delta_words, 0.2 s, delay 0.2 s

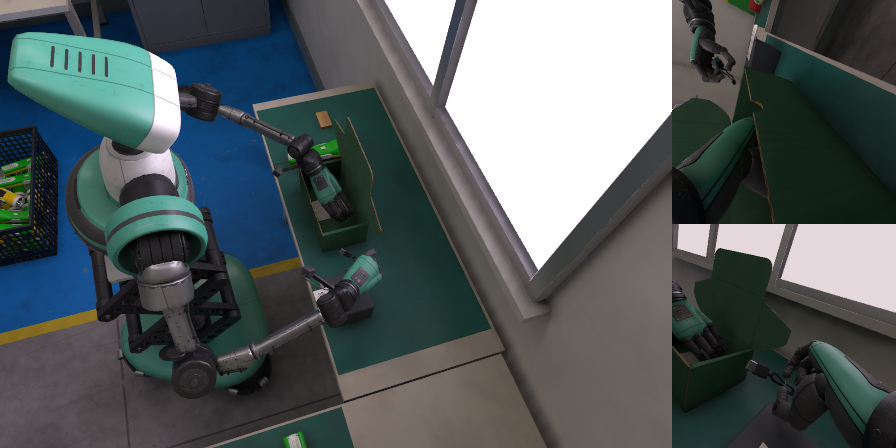R 112 1202 617, 11 82 56, 69 -47 55, 7, tips 17 30 106, 18 60 108, 6 44 66, -10 42 59, -22 40 54. L 48 1296 864, 48 87 13, -26 0 97, 87, tips 15 5 125, 21 -98 125, 4 -97 125, -12 -98 122, -27 -98 105. Base. Camera 1323, 3 85 52, 100 -4 0

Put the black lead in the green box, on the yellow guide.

R left 6 up 5 away 20 tipnear 14 cw 2 tipleft 1 close 3t500501499i501497498m500500500l501500499 L left 18 up 77 away 6 tipaway 2 cw 4 tipleft 1 close 21t500488500i500509500m500511500r500511500l500509504 B500500500
